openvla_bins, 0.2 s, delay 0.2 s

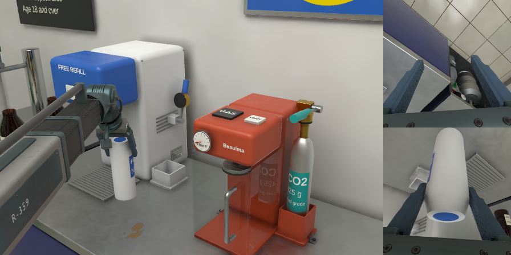R -206 73 1174, 7 62 78, -100 -1 10, 67. L -693 118 1181, 3 93 37, -99 7 -10, 80. Camera 712, -3 -93 -37

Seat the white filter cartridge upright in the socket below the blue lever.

142 119 150 128 131 129 182 128 128 128 128 128 128 255
